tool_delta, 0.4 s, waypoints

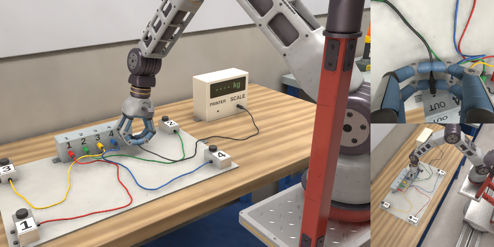R -172 478 953, -19 97 -13, -84 -23 -49, 0, tips 18 -7 129, 18 5 129, -18 11 128, -18 -12 129. Camera 1398, -1 40 92, 100 3 0

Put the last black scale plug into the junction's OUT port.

R497501513500500500501t500518486i500472475m500474480r500528479
